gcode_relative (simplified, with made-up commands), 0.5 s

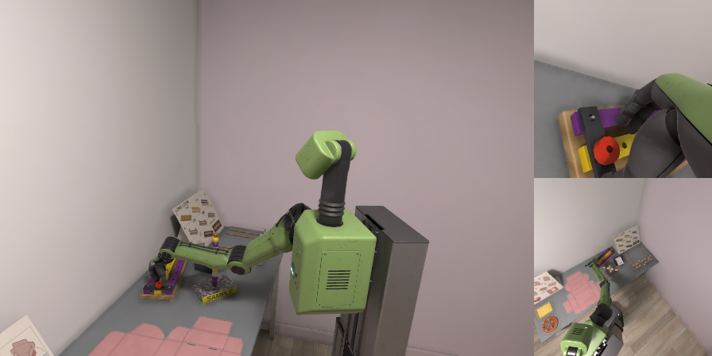R 586 -517 84, -8 -7 -99, 65 -76 1, 55, tips 15 11 124, 23 82 125, 6 80 125, -10 40 66. Base. Camera 320 745 895, -13 -96 -26, -99 12 6

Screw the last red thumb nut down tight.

G91 G1 X-2.0 Y-0.2 Z0.9 A-4.4 B6.0 C11.9 S38.1
M100 (thumb) 0.0 4.1 0.1
M100 (index) 0.0 -5.0 0.1
M100 (middle) 0.0 -3.0 0.1
